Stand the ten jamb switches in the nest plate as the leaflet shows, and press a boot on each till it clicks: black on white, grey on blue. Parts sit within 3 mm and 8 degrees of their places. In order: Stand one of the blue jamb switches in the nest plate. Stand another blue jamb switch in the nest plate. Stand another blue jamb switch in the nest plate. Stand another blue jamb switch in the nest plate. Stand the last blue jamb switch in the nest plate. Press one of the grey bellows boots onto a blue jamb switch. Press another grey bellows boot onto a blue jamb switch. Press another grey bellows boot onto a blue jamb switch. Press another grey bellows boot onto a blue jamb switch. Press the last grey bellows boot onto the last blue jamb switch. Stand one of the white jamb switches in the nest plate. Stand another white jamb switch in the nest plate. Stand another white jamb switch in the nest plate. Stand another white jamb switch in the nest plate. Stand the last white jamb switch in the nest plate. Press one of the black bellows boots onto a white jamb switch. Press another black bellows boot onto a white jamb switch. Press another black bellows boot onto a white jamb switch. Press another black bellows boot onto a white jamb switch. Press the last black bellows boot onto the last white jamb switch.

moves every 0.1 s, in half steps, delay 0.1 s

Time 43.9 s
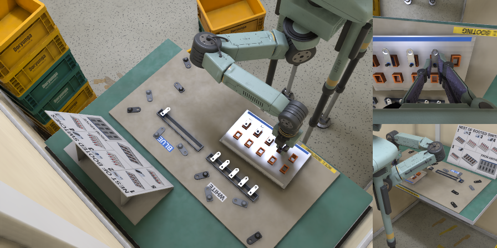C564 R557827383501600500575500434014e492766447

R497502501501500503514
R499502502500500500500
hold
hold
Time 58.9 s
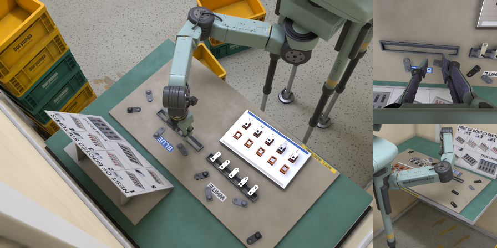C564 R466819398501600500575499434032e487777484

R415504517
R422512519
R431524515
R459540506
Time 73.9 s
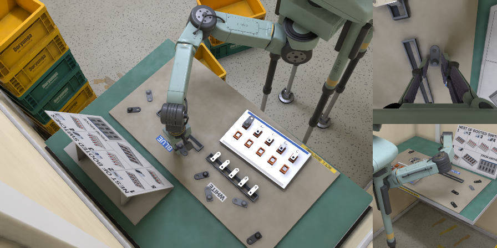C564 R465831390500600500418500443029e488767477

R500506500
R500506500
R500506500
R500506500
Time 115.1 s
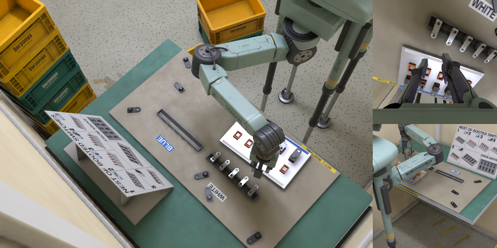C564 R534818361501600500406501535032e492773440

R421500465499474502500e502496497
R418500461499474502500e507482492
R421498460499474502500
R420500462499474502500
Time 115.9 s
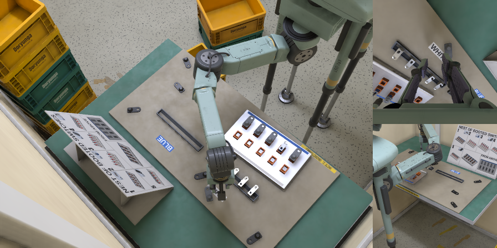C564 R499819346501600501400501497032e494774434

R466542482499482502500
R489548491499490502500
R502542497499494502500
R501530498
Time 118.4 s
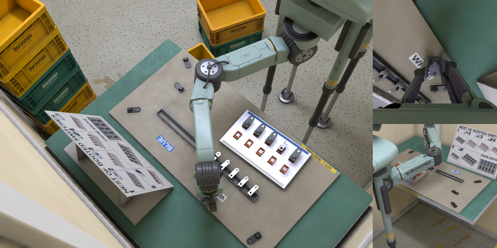C564 R491834342500600500401500484023e493782431

hold
hold
hold
hold
R500490500
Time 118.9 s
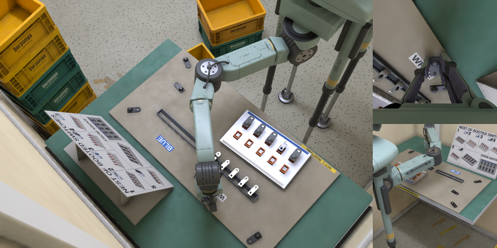C564 R491834342500600500401500484022e493782431

R500478500
R500462500
R503450502500502500500
R516442512500512500500
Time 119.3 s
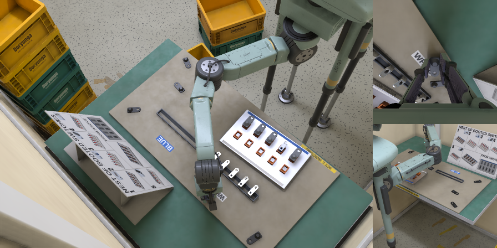C564 R491828342500600500401500484022e494780431

R531444523500522500500
R550464534501526498500
R568486542501528498500
R577500546501528498500
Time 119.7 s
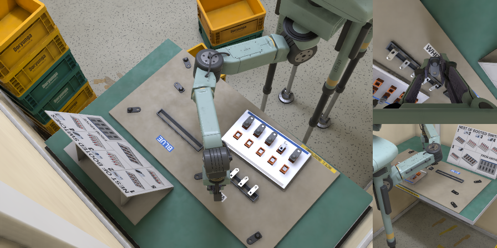C564 R499819347500600500400500500022e493774435

R579500547501528498500
R577498546501528498500
R578500549501530498500
R578500549501530498500
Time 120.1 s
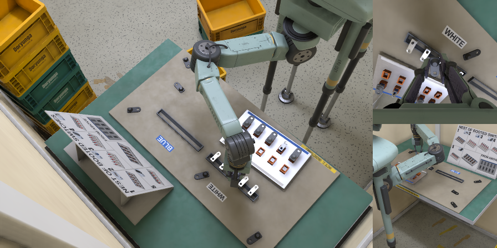C564 R516818357499600499402499521022e491771442

R578498549501528498500e499490518
R578496549501528498500e501488514
R575496549501530498500e502484513
R574498548501530498500
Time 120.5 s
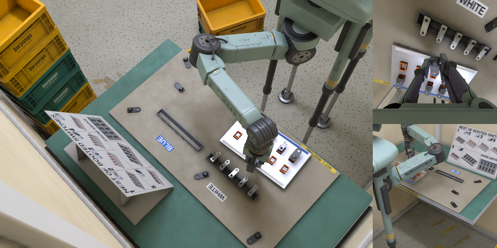C564 R532818368499600500409500542022e491768447

R574500548501528498500
R573498546501526498500
R571498545501526498500
R560508536501520498500e502502489
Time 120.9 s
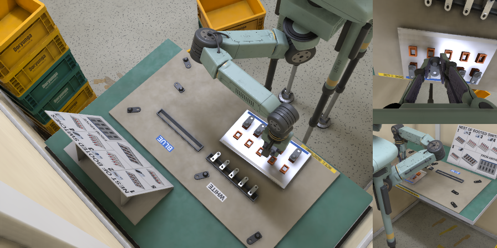C564 R548817378499600500419500559022e492763449

R546518528501514498500e494530483
R524522514e492532486
R507522504e495518492
R500514500
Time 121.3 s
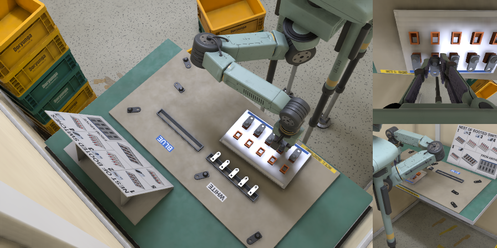C564 R556821383500600500425500566022e492765446

R500506500
hold
hold
R501502503
R501504505
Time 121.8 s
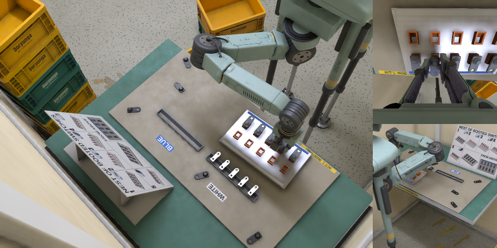C564 R556822383500600500425500566022e492766446

R501506503500502500500
R500506500
R501506498
R500508500
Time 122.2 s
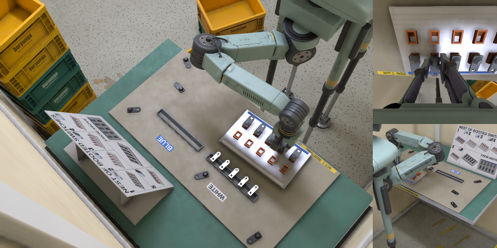C564 R556824383500600500425500567022e492766446

R500508500
R500508500
hold
hold
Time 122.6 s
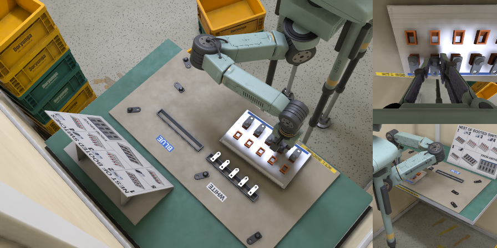C564 R556825383500600500425500567022e491767446

hold
hold
R499502502500498500500
R499504502
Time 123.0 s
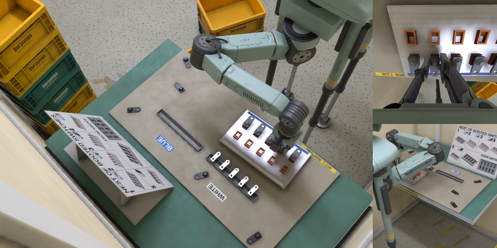C564 R556825383500600500425500566022e491767446

R500506500
R500506500
R500506500
R500508500
R502510501
R501512503
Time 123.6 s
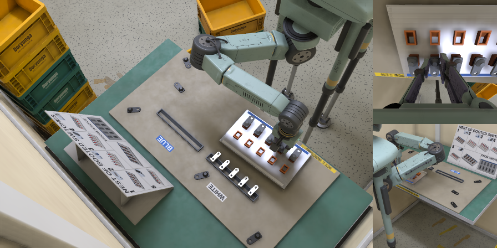C564 R556826383500600500425500566022e491767446

hold
hold
R500508500
R500504500
R502500501
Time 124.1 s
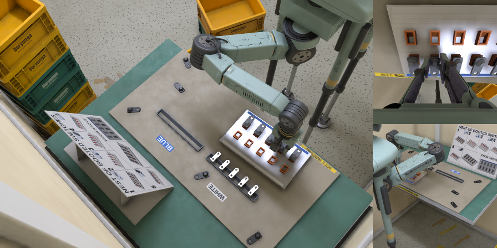C564 R556826383500600500425500566022e491767446

R502498501
R502496501
R499494502
hold
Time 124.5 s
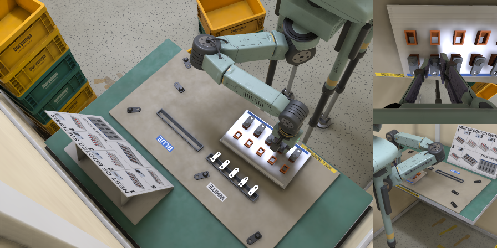C564 R556825383500600500425500566022e491767446

hold
hold
R502502501
R502504501
R501506498
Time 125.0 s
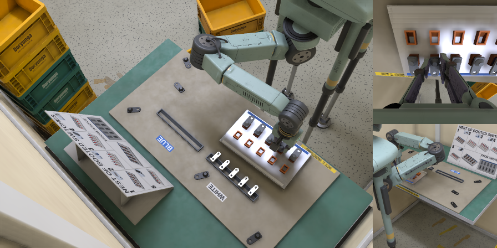C564 R556825383500600500425500566022e491767446

R501506498
hold
hold
R500502500500500500514
R500502500500500500508
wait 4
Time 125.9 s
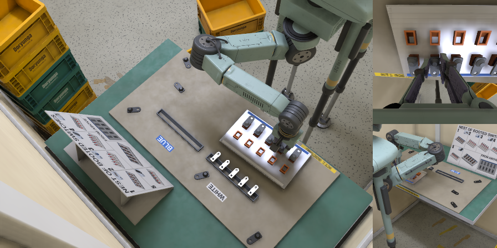C564 R556826383500600500425500566022e491767446

hold
hold
R500500500
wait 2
R502490501
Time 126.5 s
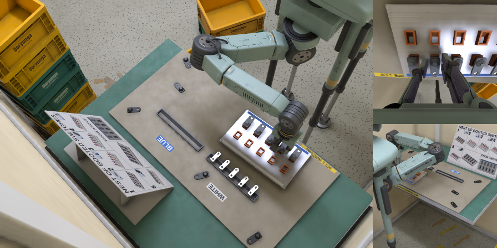C564 R556826383500600500425500566030e491767446

R500476500
R496462495
R490458489500502500500
R474472466499502502500
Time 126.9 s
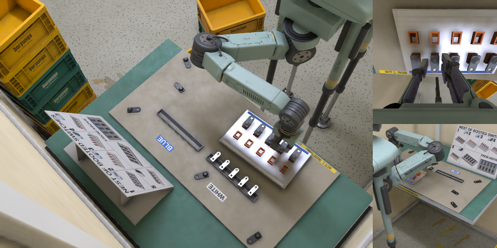C564 R556820382500600500425500566031e492765446

R457488442496504502500
R448496430e502510478
R447500429498504503500e505512473
R447502424498504503500
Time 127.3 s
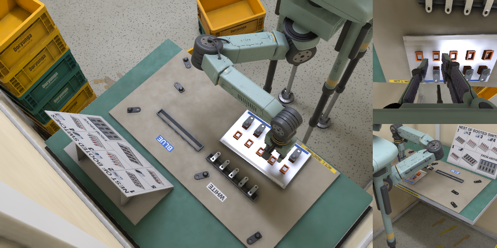C564 R547817370499600499426500568031e493765444

R448502423496504502500
R445502423495504504500
R444504425495504504500
R449516433495504504500
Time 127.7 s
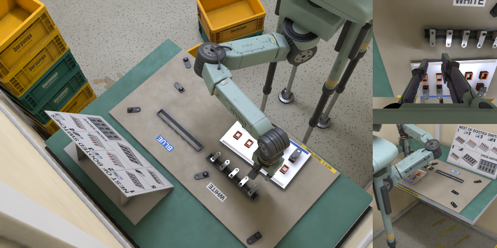C564 R535818354497600497429500570030e495767436

R458532445
R473544463496502502500
R489550484
R498544496
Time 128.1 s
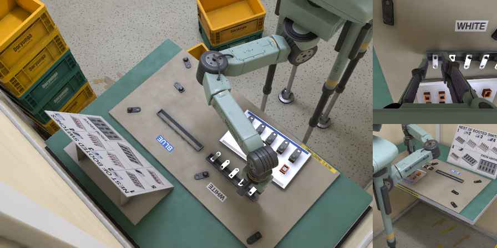C564 R527825344496600496430500571030e496770430

R500530500
R500516500
hold
hold
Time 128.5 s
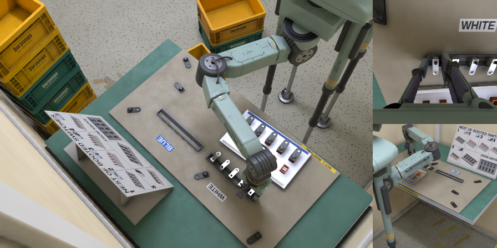C564 R527830344495600495430500571030e496773430

hold
R499498502
R498498503
hold
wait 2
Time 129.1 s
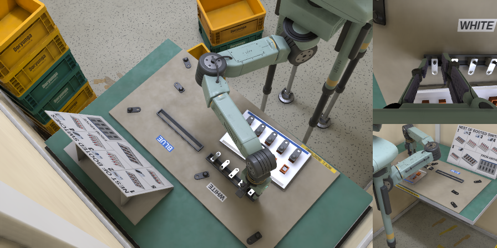C564 R527830344495600495430500572031e495773431

R500500500500500500477
hold
hold
hold
hold
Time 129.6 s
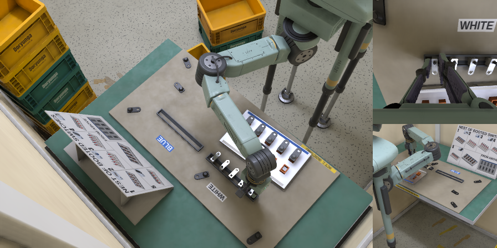C564 R527830344495600495430500572015e495773431

hold
hold
hold
hold
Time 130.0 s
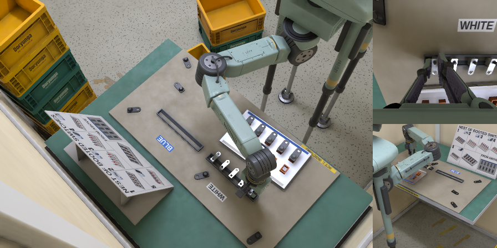C564 R527830344495600495430500572014e495773431

hold
R500490500
R502478501
R502464501
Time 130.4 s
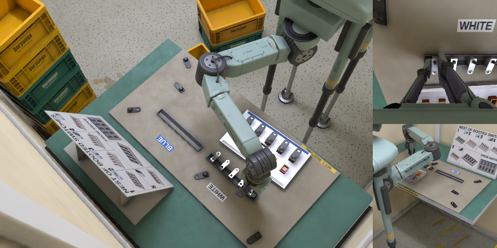C564 R527829344495600495430500571014e495773431

R503456502500498500500
R502462501500486500500
R502474501502472501500
R503482502503464499500
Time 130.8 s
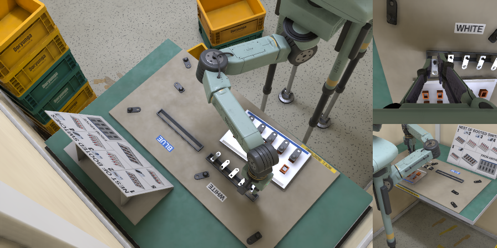C564 R527821345495600495425500567014e496769431

R505486503501462498500
R507488504500464500500
R509490505500464500500
R510492506500462500500
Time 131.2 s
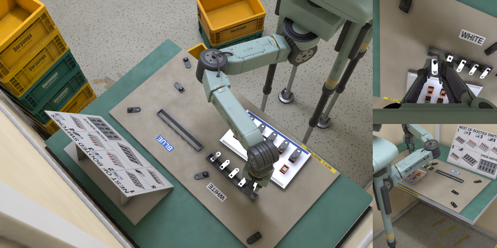C564 R528817346497600494410500544014e496769432

R509494508501462498500
R511494509503464499500e496512500
R512496507502464501500
R512498507500464500500
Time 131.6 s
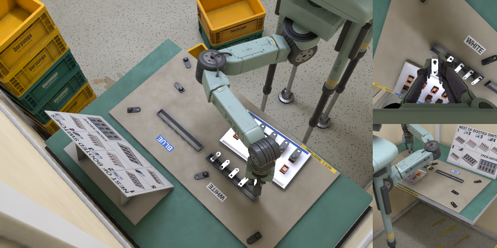C564 R531816347499600495402500517014e496770432

R514500508501464498500
R513500510501464498500
R514500508502462501500
R511500509502462501500
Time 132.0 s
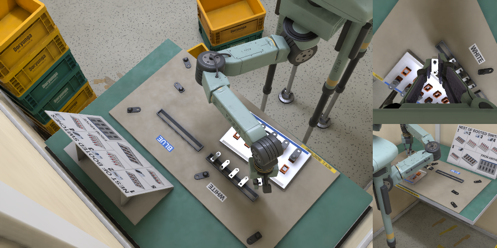C564 R534816349501600495401500490014e495772432

R512500507500464500500
R514500508500464500500
R514500508502464501500
R514500508503464499500
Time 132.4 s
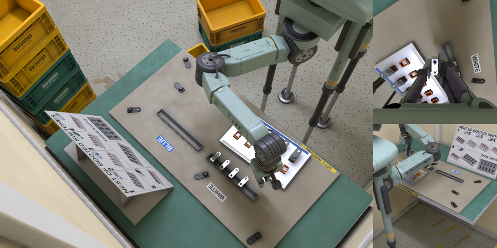C564 R536816351501600496406500466014e495774432

R512500507501462498500
R511500509500464500500
R513500510502464501500e502492501
R514498508502464501500e504480505
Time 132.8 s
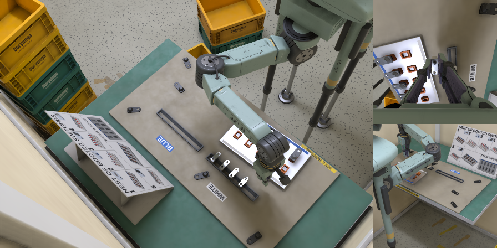C564 R539816353502600497421500439014e495775431

R514498508500464500500e502486504
R511500509500464500500
R513500510500462500500
R514502508500462500500
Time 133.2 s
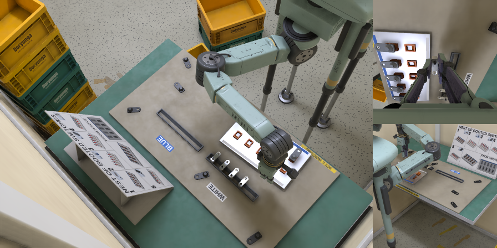C564 R542816354503600498440500420014e495773432

R514500508502462501500
R514500508502464501500
R514500508500464500500e503490499
R514500508500464500500e503476506
